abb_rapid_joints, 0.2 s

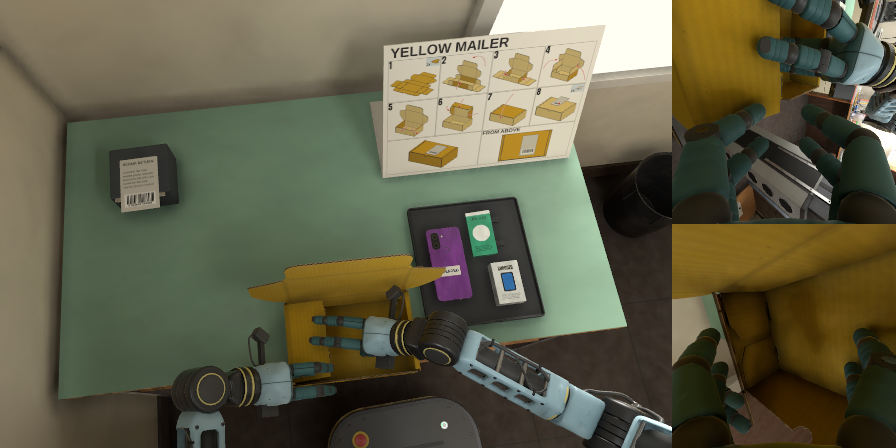R joints 7 5 -52 96 27 -53 154, 358 152 65, 21 69 -69, -20 -66 -72, 112, tips 19 -66 131, 19 70 129, -19 70 129, -19 -66 131. L joints -28 33 13 118 87 -90 93, 284 207 124, -4 -79 -62, -3 -62 79, 32, tips 19 23 131, 19 -25 132, -19 -23 131, -19 23 131. Torso joints 794. Base. Camera 237 200 1104, 31 -7 -95, -17 -99 1
T_ROB_R: MoveAbsJ [7.5,5.4,-52.1,95.9,27.4,-53.2,154.3], vmax, fine, tool0;
T_ROB_R: g_MoveTo 111.7;
T_ROB_R: Set_thumb [18.8,-66.4,131.3];
T_ROB_R: Set_index [18.6,70.4,128.7];
T_ROB_R: Set_middle [-18.6,69.6,129.3];
T_ROB_R: Set_ring [-18.6,-66.1,131.2];
T_ROB_L: MoveAbsJ [-27.8,33.3,13.0,117.9,87.2,-89.9,93.1], vmax, fine, tool0;
T_ROB_L: g_MoveTo 31.5;
T_ROB_L: Set_thumb [18.5,23.2,131.0];
T_ROB_L: Set_index [18.6,-24.6,131.7];
T_ROB_L: Set_middle [-18.6,-23.4,131.2];
T_ROB_L: Set_ring [-18.6,23.3,130.9];
Set_torso [794.1];
Set_base [0.0,0.0,0.0];

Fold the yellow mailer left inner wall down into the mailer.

T_ROB_R: MoveAbsJ [6.6,5.8,-52.2,94.1,28.8,-49.3,152.6], vmax, fine, tool0;
T_ROB_R: Set_thumb [18.7,-65.8,130.6];
T_ROB_R: Set_index [18.6,77.8,124.4];
T_ROB_R: Set_middle [-18.6,80.0,124.0];
T_ROB_R: Set_ring [-18.6,-65.9,131.3];
T_ROB_L: MoveAbsJ [-27.6,33.4,13.0,117.7,87.3,-90.0,93.2], vmax, fine, tool0;
T_ROB_L: g_MoveTo 39.7;
T_ROB_L: Set_thumb [18.5,26.2,131.0];
T_ROB_L: Set_index [18.6,-31.6,131.7];
T_ROB_L: Set_middle [-18.6,-25.4,131.2];
T_ROB_L: Set_ring [-18.6,25.3,130.9];
Set_torso [793.0];
Set_base [0.1,0.0,0.0];
